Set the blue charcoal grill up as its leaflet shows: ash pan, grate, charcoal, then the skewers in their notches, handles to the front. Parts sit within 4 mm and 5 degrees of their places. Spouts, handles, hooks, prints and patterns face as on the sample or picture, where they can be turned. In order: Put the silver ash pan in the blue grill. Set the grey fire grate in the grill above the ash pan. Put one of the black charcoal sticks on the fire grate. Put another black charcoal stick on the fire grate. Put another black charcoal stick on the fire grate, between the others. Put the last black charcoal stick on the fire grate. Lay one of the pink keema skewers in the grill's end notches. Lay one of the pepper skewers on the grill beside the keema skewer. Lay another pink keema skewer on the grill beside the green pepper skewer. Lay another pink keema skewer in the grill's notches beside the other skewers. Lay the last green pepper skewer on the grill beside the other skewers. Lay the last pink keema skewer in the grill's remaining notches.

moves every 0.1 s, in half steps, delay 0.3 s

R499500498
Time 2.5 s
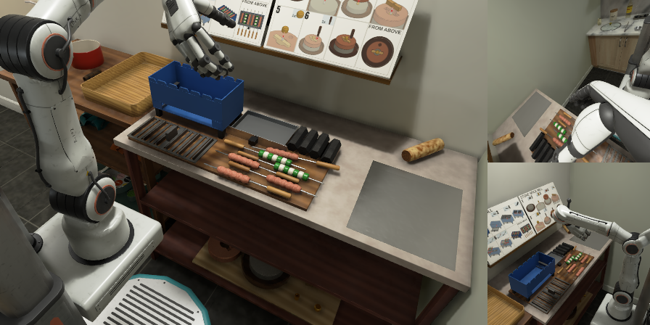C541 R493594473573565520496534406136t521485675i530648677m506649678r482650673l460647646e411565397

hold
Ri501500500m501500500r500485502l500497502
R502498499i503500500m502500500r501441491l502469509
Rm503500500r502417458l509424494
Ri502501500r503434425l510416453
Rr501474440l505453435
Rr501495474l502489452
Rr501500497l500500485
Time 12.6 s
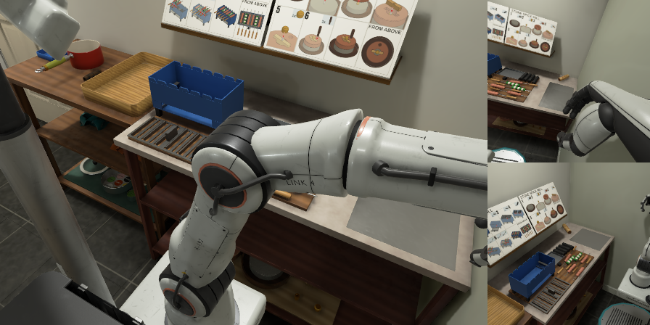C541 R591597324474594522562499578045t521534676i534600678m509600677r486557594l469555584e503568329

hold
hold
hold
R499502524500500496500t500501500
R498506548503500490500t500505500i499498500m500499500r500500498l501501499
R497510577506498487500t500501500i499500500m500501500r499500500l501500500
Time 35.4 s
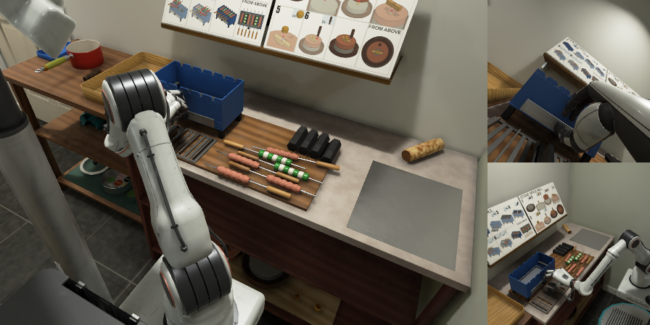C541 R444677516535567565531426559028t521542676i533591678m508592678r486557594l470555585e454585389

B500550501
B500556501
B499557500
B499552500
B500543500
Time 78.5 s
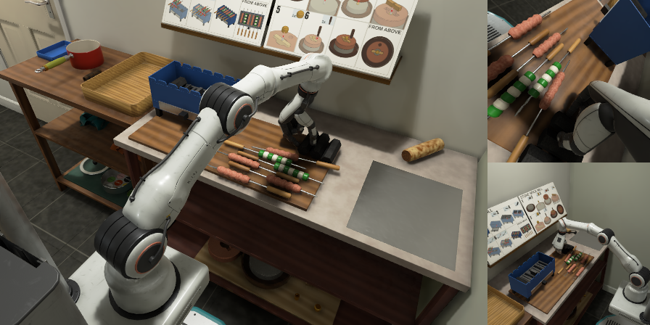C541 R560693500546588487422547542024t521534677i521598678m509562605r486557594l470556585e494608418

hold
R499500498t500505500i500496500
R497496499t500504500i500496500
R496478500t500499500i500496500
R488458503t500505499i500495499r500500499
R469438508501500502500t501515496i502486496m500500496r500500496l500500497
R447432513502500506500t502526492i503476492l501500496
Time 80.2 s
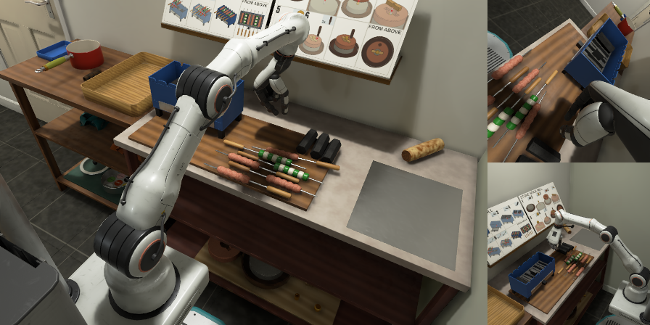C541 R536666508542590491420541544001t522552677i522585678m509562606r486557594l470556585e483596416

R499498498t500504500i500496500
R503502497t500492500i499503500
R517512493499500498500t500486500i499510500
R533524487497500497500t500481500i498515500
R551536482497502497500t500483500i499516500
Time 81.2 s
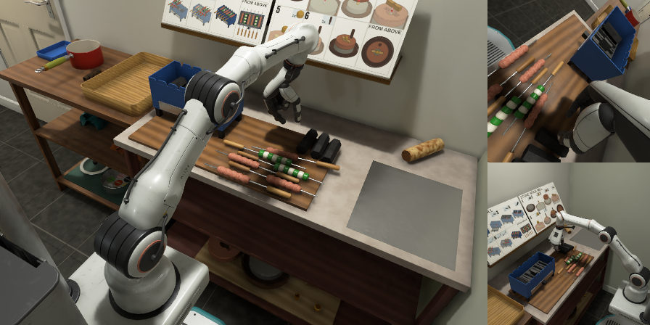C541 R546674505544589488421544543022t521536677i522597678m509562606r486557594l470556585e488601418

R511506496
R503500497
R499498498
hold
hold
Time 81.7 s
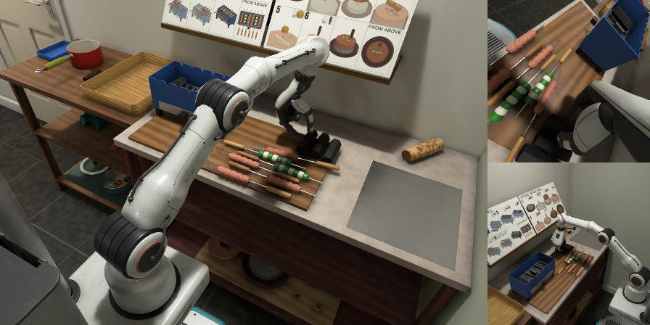C541 R556681502546588486423547543025t521534677i522599678m509562606r486557594l470556585e492606419

hold
R503516497
R507534495
R510544494
R510540494502498499500
R507534495
R505524496
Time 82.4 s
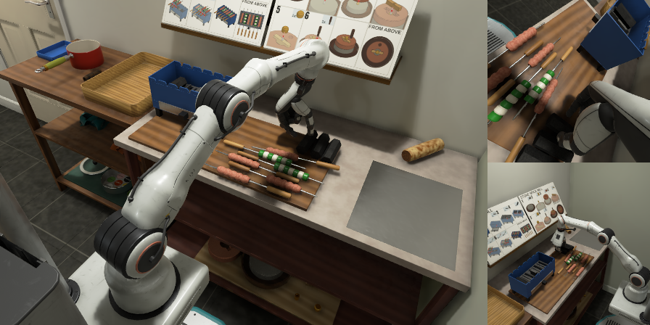C541 R557685501546588486423547543025t521534677i522599678m509562606r486557594l470556585e492606419

R501512497
hold
hold
R499498498
hold
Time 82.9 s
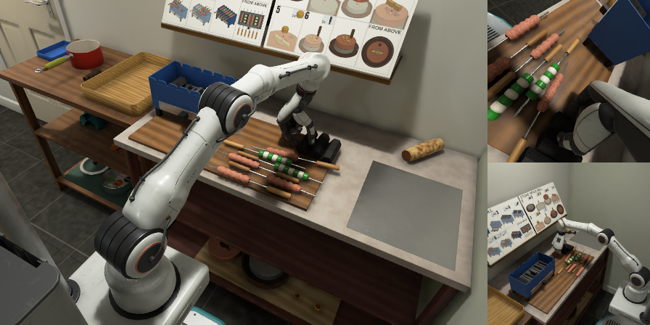C541 R559693500546588486423547543024t521534677i522598678m509562606r486557594l470556585e494608419

Rt500507500i499496500
hold
Rt500506500i500495500
Rt500501500i500495500
Rt501505499i501495499
Rt501515496i502486496m500500496r500500497l501500497
Rt502526492i503477493m500499495r500500496
Rt503528491i504475492m500500495r500500496l501501496
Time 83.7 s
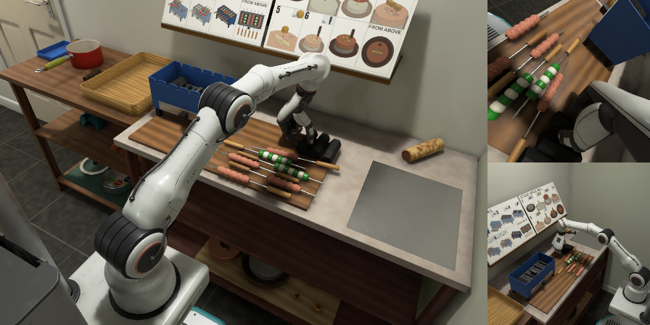C541 R559693500546588487423547543017t521539677i521594678m509562606r486557594l470556585e494608419

R497486499i504474491m500500495r500500496l501501496
R492468501501500502500m500500496r500500496
R479450506m500500496r500501496l500501497
R458440513501500502500i504474492m500500496r499501496l500501497
R438434518501500504500m500500496r499501496l500501497
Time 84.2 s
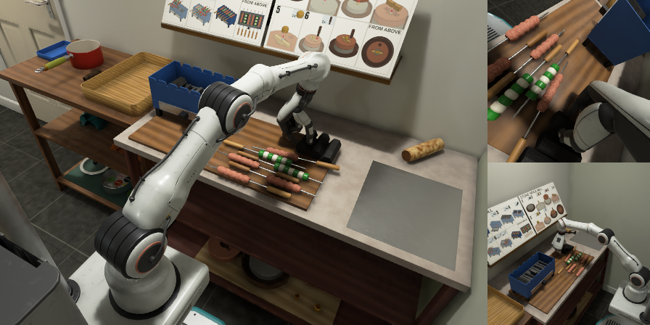C541 R558692501546588487423547543014t522542676i522593678m509562598r486557588l470557579e494607419

R428432520502500506500m500500496r500501496l500501497
R425432522502500506500
R427434523504500505500m500501497r500502498l500501498
R424434524506500504500
R423434523508500503500t502527492m500502498r499502499l500501499
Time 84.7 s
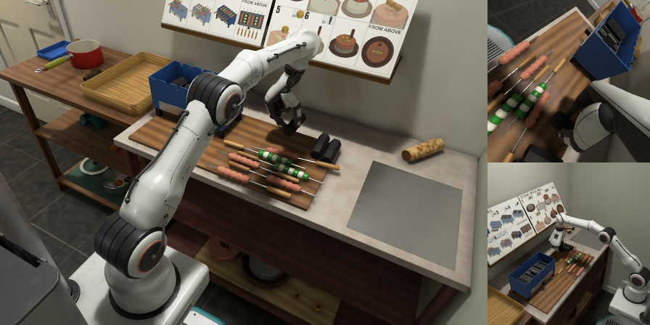C541 R544675506543590489421543543014t522542676i521593678m509562592r486558582l469558574e488601418

R424436520512500502500
R420436521516498502500
R418438522518498501500
R420444521518498501500
R417448523519498503500
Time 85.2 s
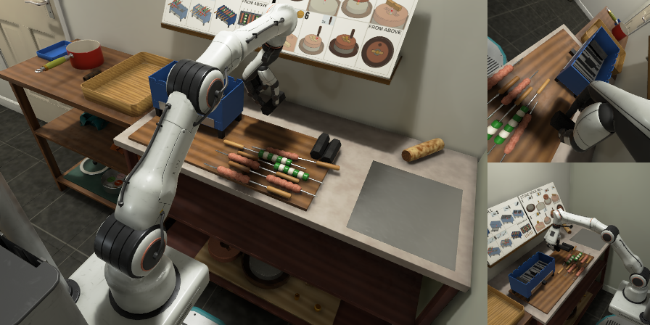C541 R524658513541591496420538546015t521542676i521593678m509564589r486560580l469560573e478592415

R412452523517498506500
R410462523512498508500
R409476526503498512500
R414490528493498514500
R422504525486498514500
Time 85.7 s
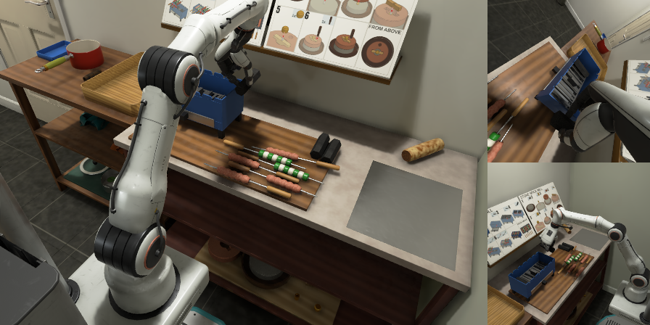C541 R500645521539592510418529550015t521542676i521593678m509564589r486560580l469560573e467582407

R437512519484498513500
R455512512487500510500
R474506506491500506500
R490500502
hold
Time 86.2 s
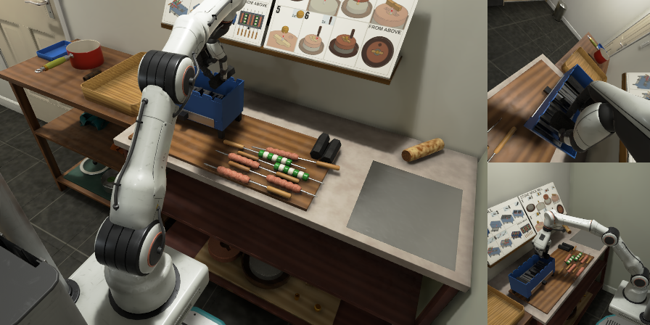C541 R479645528528596502415524546015t521542676i521593678m509564589r486560580l469560573e464588416

hold
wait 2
R503498497
hold
hold
R500496496
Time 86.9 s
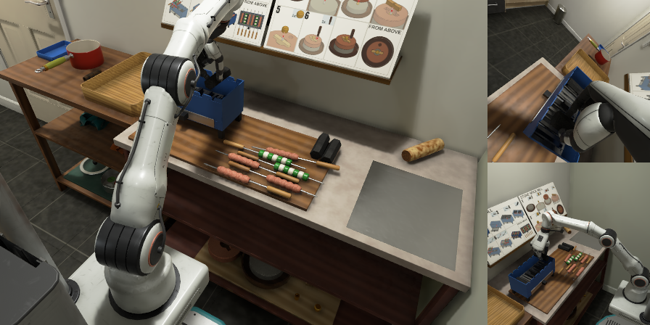C541 R477645529527596499414524545015t521542676i521593678m509564589r486560580l469560573e463591420

hold
hold
R505518496502500499500
R507540495
R508550493502498499500
R509552494
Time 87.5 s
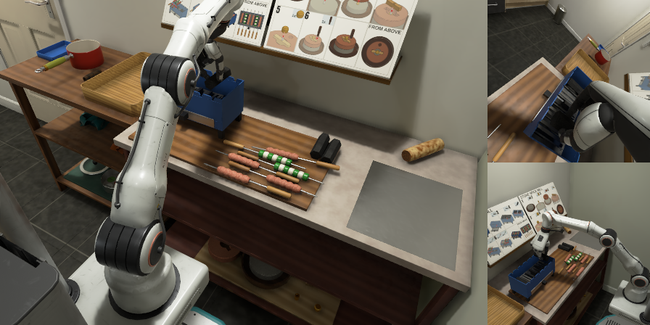C541 R477645528527596499414524545015t521542676i521593678m509564589r486560580l469560573e464591420

R509552494
R508552493501500497500
R506544493
R504534494504498499500
R507528495
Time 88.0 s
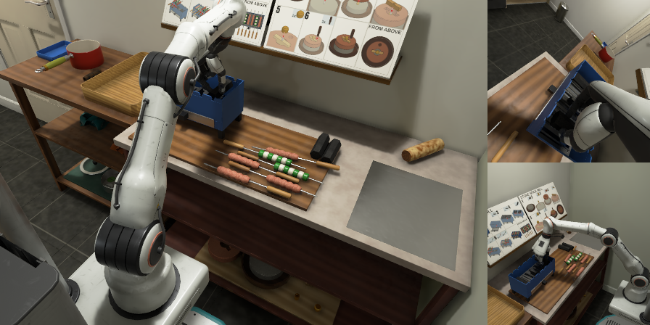C541 R479659528527596500414524545015t521542676i521593678m509564589r486560580l469560573e464589418

R507522495
R503512497
hold
hold
Rt502520494i503480494r500501499
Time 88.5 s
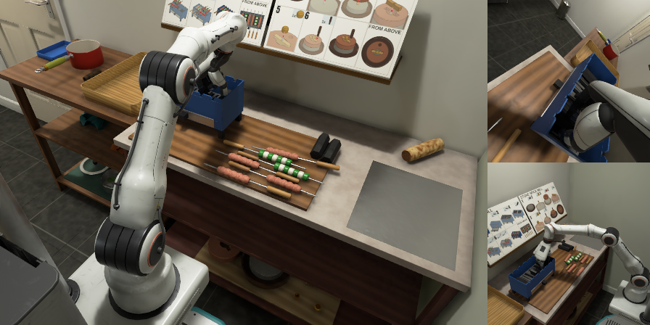C541 R480669527529596501414525545015t521542676i521593678m509564589r486560580l469560573e464588417

Rt501507498i501493498r500500499
Rt500499500i500501500r500499500
Rt500499500i500501500r500500501
Rt500498500i500501500
Rt500498500i500502500
Rt500497500i500504500
Ri500504500
Rt500497500i500504500r500500499
hold
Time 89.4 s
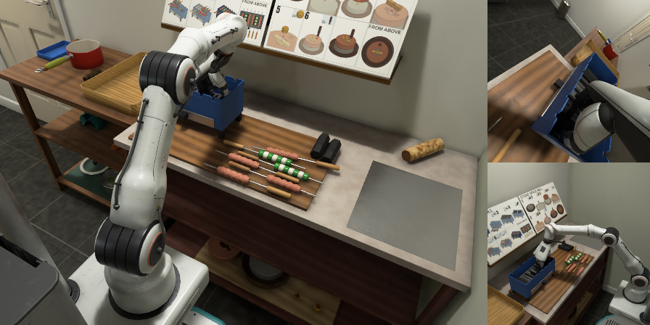C541 R480670527529596502414525545020t521539677i521596678m509564589r486560580l469560573e464588417

Rt500497500
R499498498
hold
R497498499
R496496500t501498500i500502501
R496496500t501500500
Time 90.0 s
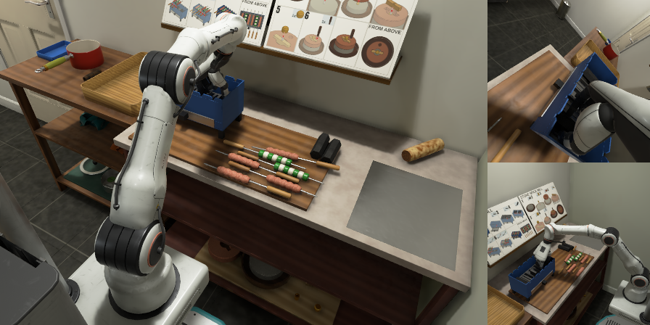C541 R480670527529596502414525545023t521537676i521599678m509564589r486560580l469560572e464588417

R497494499t500499500i500499500m500499505r500498503l500499502
R497490499i500497499m500499508r500497509l501497507
R497482499m500499508l500498504
R494468500i500498500m499500509r500499504l501498506
R491454504m499500503r500500503l501499506
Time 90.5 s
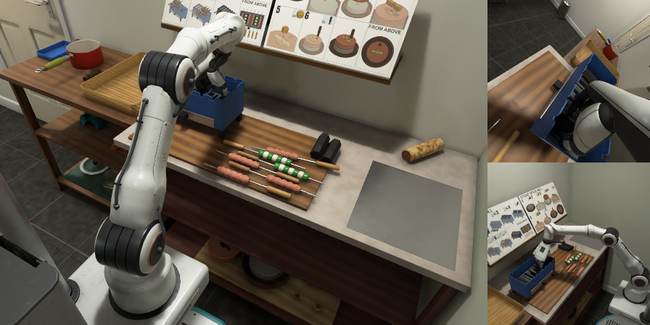C541 R479669527529596502414525545026t522535676i521601678m509564590r486560581l469559573e463588417

R488436503m500500503r500500503l501499505
R492422501m500500503r500500503
R503412497506502498500r500500503l500500501
R520418492511502496500m500500503
R550442480517500489500
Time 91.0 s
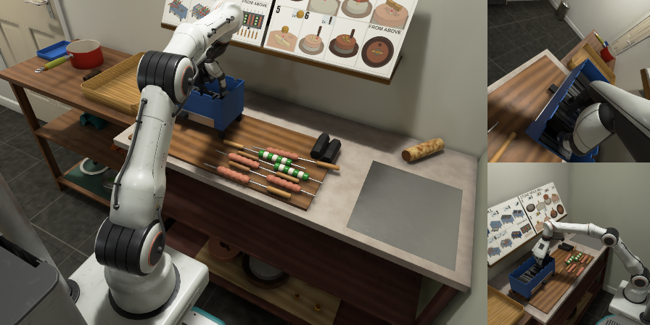C541 R477660528529596502414525545025t521534676i522599678m509562600r486557590l470556583e463588417

R579472470518500486500t500501500m500500502
R591500463508500488500
R597516463499500492500
R594528466491502493500
R591534468485502495500
